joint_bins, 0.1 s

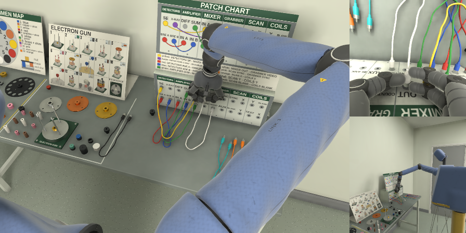R joints 105 33 -118 94 -61 5 59, 876 -184 979, 16 8 -98, -4 100 8, 5, tips 0 -16 159, 15 10 161, -15 13 160. Torso joints 752. Base. Camera 24 -310 1843, 63 19 -75, 29 -96 0

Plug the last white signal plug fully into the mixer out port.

128 130 129 131 128 127 131 15 128 126 128 128 130 128 128 130 128 128 128 128 128
